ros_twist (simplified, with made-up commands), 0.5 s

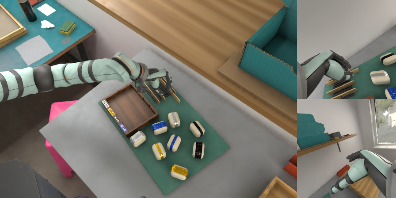R 452 -254 400, 69 56 -45, 67 -73 12, 81, tips 13 -10 103, 18 89 104, 3 90 105. L 652 151 110, 17 -29 -94, -96 -26 -9, 12, tips 13 -27 105, 18 -52 106, 4 -52 105. Base. Camera 406 -331 863, 20 52 -83, 90 -43 -6

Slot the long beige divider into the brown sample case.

right_twist: {linear: {x: 0.000, y: -0.001, z: 0.000}, angular: {x: 0.00, y: 0.00, z: 0.00}}
right_gripper: {position: 0.081}
right_thumb: {thumb_x: 0.000, thumb_y: 0.000, thumb_z: 0.000}
right_index: {index_x: 0.000, index_y: 0.000, index_z: 0.000}
right_middle: {middle_x: 0.000, middle_y: 0.000, middle_z: 0.000}
left_twist: {linear: {x: 0.081, y: -0.010, z: -0.086}, angular: {x: 0.53, y: 0.10, z: -0.21}}
left_gripper: {position: 0.013}
left_thumb: {thumb_x: 0.000, thumb_y: 0.000, thumb_z: 0.000}
left_index: {index_x: 0.000, index_y: 0.000, index_z: 0.000}
left_middle: {middle_x: 0.000, middle_y: 0.000, middle_z: 0.000}
cmd_vel: {linear: {x: 0.000, y: 0.000}, angular: {z: 0.000}}
